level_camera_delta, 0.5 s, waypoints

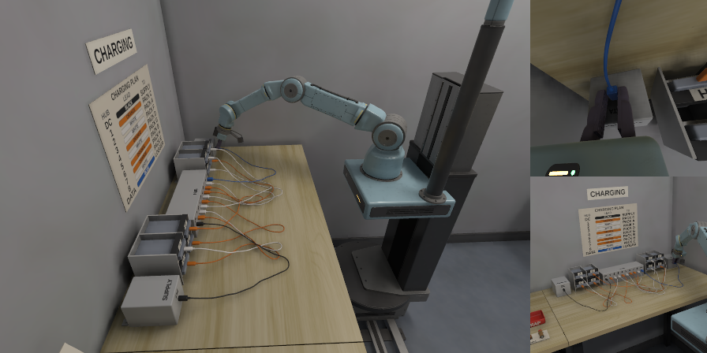R -243 652 1299, -38 92 -1, 3 0 -100, 16. Base. Camera 707, -1 54 84, 100 2 0

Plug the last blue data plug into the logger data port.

R509480499500501500501 B500501500
